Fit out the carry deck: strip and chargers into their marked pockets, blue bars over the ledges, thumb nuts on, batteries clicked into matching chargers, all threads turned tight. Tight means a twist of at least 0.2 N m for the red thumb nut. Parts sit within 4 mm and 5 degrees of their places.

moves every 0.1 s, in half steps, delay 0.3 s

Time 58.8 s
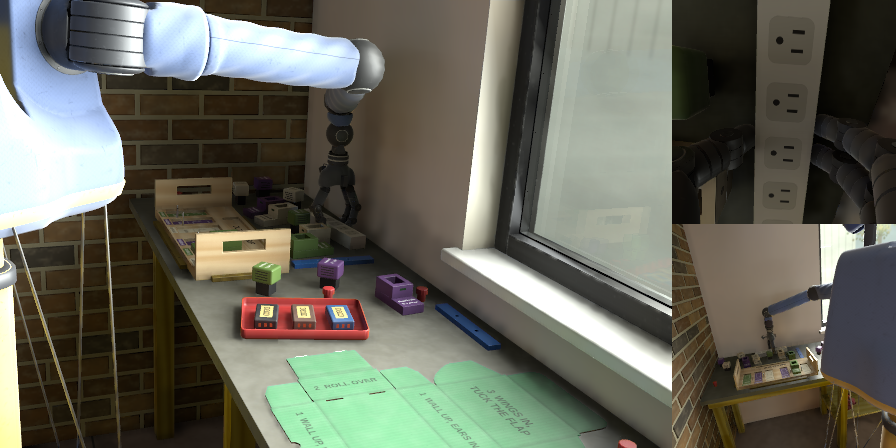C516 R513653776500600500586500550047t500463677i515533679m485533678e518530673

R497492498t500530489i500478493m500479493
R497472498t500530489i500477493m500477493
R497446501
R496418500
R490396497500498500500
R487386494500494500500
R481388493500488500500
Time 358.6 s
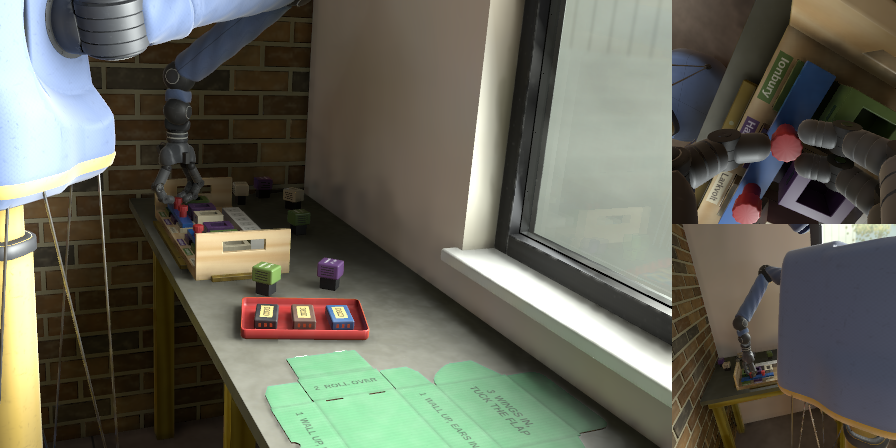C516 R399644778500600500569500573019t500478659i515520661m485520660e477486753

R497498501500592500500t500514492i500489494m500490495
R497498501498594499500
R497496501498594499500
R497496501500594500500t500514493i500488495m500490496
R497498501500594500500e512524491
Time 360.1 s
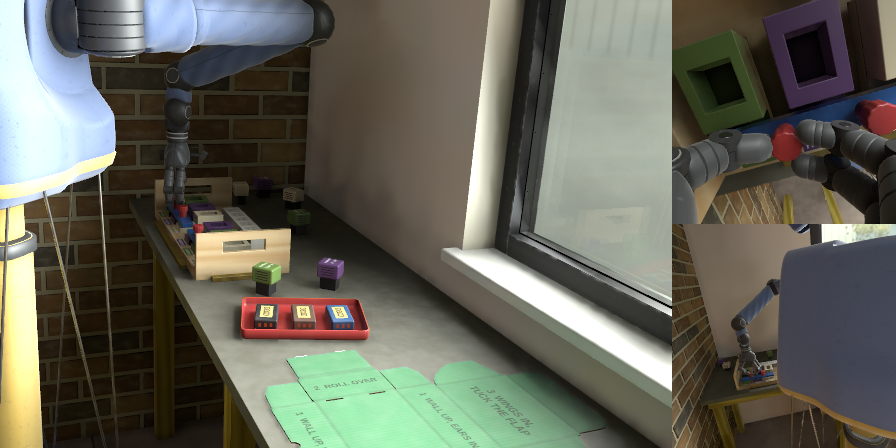C516 R399644779500600499495500400016t500479658i515519660m485517659e489510746

R499498497500592500500e501494498
R499498497501594498500
R498498496501594498500e510512492
R498500496500594500500
R498498496500594500500e508518491
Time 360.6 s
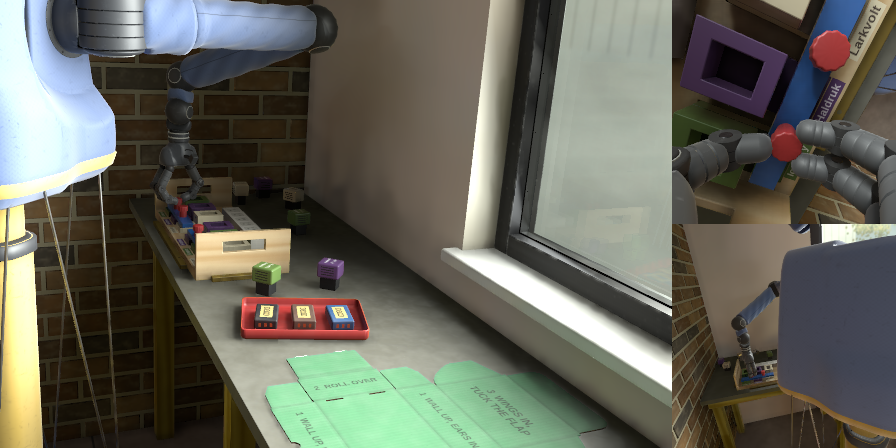C516 R399644779500600499420499440017t500479658i515519660m485518659e491514744

R498498496500594500500
R498500496500594500500
R498498496498594499500e507516492
R497498498498592499500
R495500497499594497500
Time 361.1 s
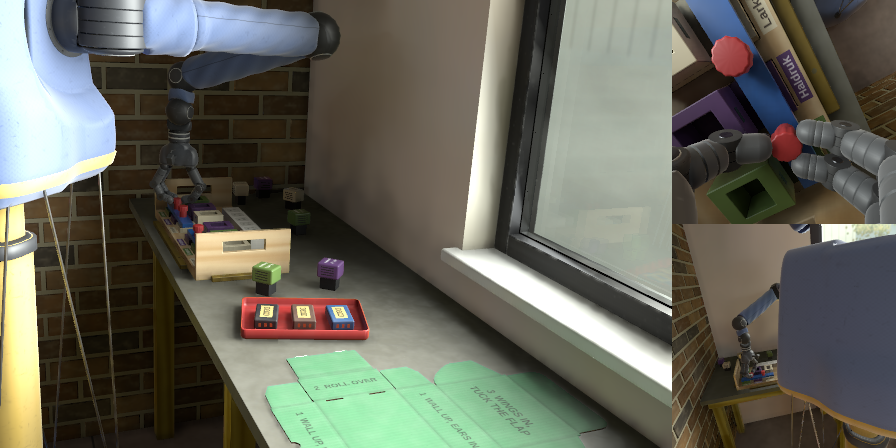C516 R400644778499600500404499527017t500479658i515519660m485518659e493518742

R497500498499594497500e502520497
R497498498500594500500
R497498498500590500500e504514493
R497500498498558499500
R497500498498520499500
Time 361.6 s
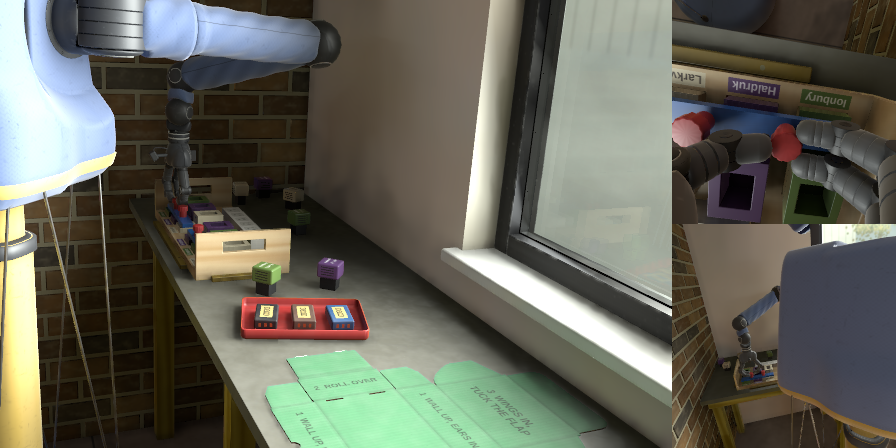C516 R400644778499600500461500592017t500479658i515519660m485517659e494523740

hold
R498498499500500500500
hold
Rt500507497i500494497m500495497
R497496498498498499500t500502499i500498499m500498499e498490503
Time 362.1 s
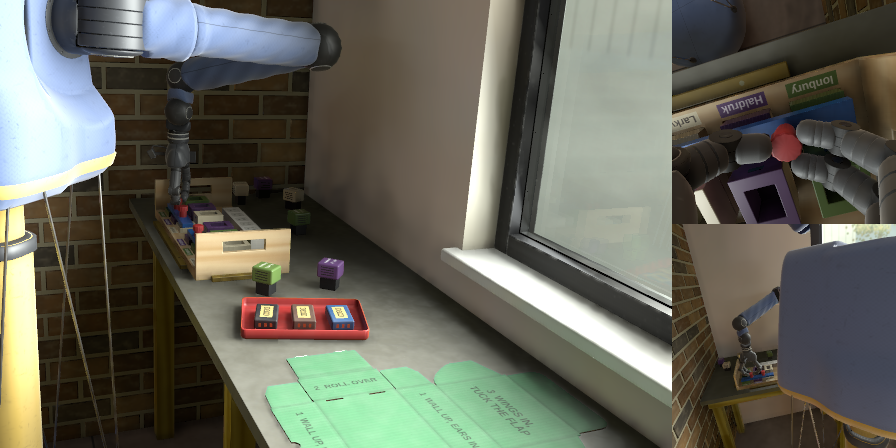C516 R399644778500600501495499600017t500479658i515519660m485517659e494525740

R497492498498496499500t500499500i500501500m500501500e497480505
R497492501500492500500t500498500i500502500m500502500e498476503
R497494501500484500500t500497500i500503500m500503500e497470505
R498496499500456500500t500497500i500503500m500503500
R498496499500424500500
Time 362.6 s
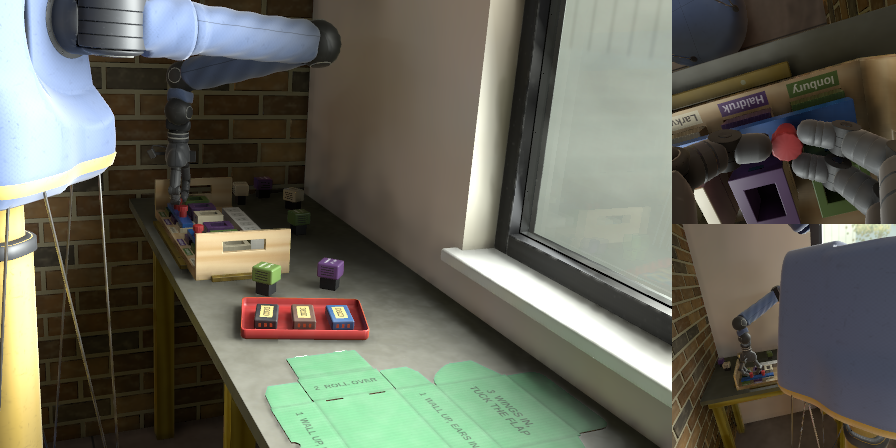C516 R399644778500600500494500600019t500478659i515520660m485518659e494523741

R498498499500410500500m500502500
R497498501500406500500e497476505
R497498501500404500500m500502501
R497496501500406500500
R498496499500406500500e499480502
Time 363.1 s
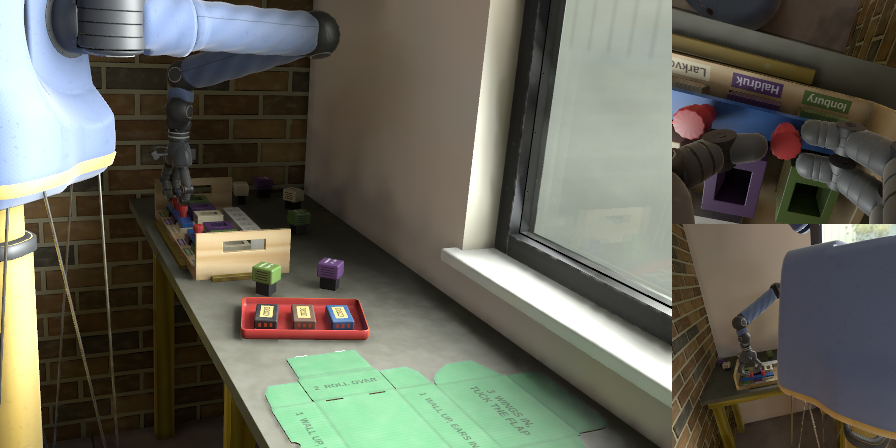C516 R400644778499600500446500584025t500475659i515523660m485521659e493518742

R497498498502408501500
R497498501502412501500e501498498
R497498501501410498500
R497496501501406498500
R496496500500406500500
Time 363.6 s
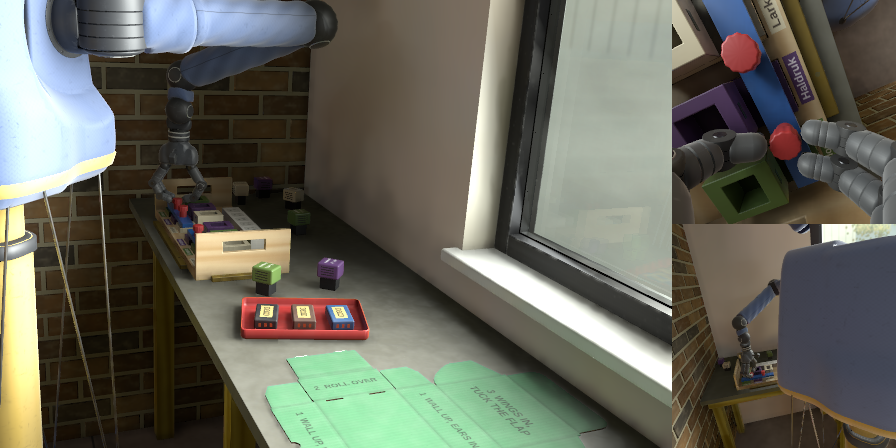C516 R400643778499600500400499509026t500474659i515523660m485523660e491511744

R494498499500406500500
R497498498500404500500e495482504
R497498498500404500500
R496496500502406501500e492476505
R497498498502406501500
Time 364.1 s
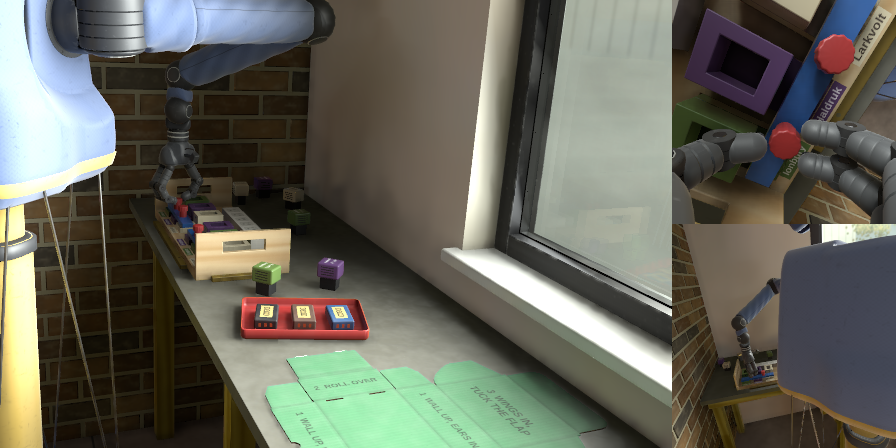C516 R399644779500600499431499428026t500474659i515523660m485523660e489509746

R497496498501404498500
R497498498501404498500
R497498498500404500500e496480502
R498498496500406500500
R497496498500406500500e493476503
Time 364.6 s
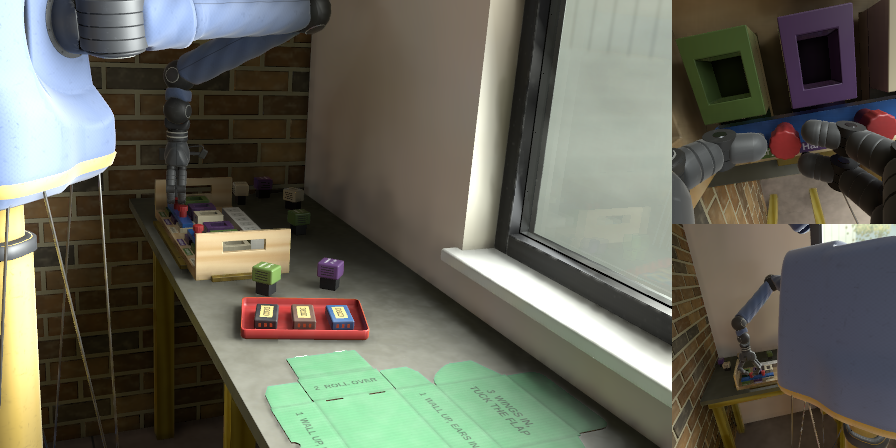C516 R399643778501600500525500403026t500474659i515523660m485523660e486503748

R497496498500404500500
R498498496500404500500e493478503
R499496497502406501500
R498498499502406501500
R498498499500404500500e491478504
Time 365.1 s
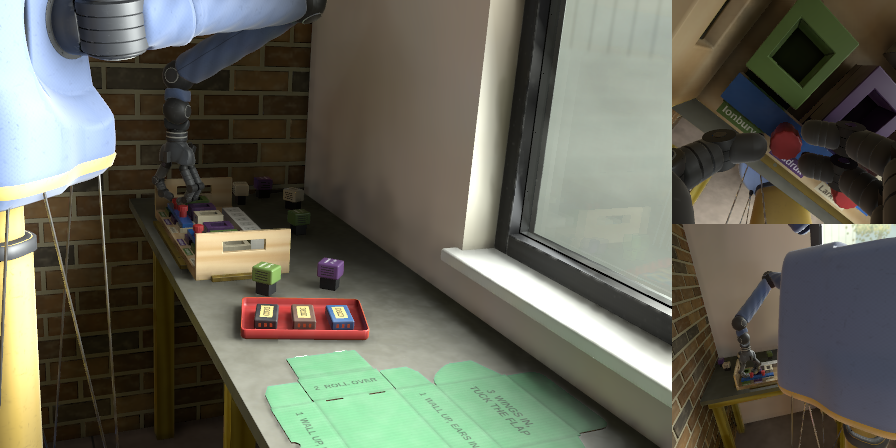C516 R399644778501600500592499461026t500474659i515523660m485523660e483497750

R498498499500404500500
R497496498500404500500
R498498496500406500500e488478504
R501498498500408500500
R498496499500438500500
